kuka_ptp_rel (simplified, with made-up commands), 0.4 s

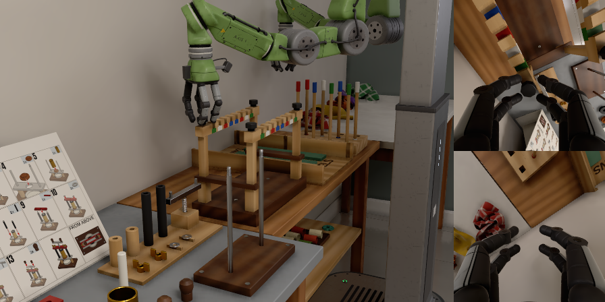R joints 21 -6 82 38 120 151 42, 504 -347 1038, 1 3 -100, 56 83 3, 33, tips 18 -25 147, 18 25 147, -18 24 146, -18 -25 147. L joints 59 -2 74 42 118 151 31, 318 592 1021, 0 -1 -100, -89 46 0, 25, tips 19 21 146, 18 -21 146, -18 -20 146, -18 21 146. Torso joints 784. Base. Camera -407 1739 1301, 48 -84 -26, -87 -49 -2

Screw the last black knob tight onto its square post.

R: GRIP(32.9)
L: PTP_REL {A1 0.05, A2 -0.35, A3 -0.02, A4 0.47, A5 0.42, A6 -0.40, A7 48.29}
L: GRIP(20.3)
L: SET_thumb({thumb_x 0.1, thumb_y -1.5, thumb_z 0.0})
L: SET_index({index_x 0.0, index_y 3.3, index_z -1.0})
L: SET_middle({middle_x 0.0, middle_y 3.1, middle_z -0.9})
L: SET_ring({ring_x 0.0, ring_y -3.3, ring_z -1.1})
